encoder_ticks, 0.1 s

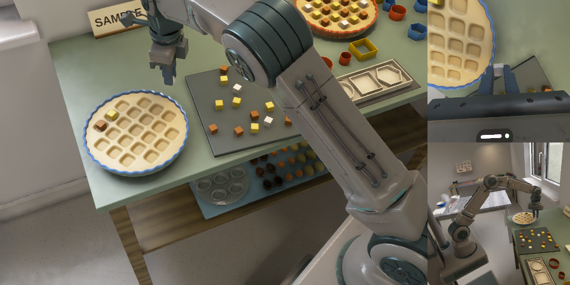R joints -10 46 -26 76 21 63 -48, 673 -51 94, 1 0 -100, 50 -87 0, 16. Torso joints 455. Camera 107 407 829, 40 -43 -81, -73 -68 1
1933,2572,1757,2907,2284,2762,1500,16,455

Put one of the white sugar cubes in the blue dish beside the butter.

1891,2620,1748,2819,2299,2803,1639,15,455
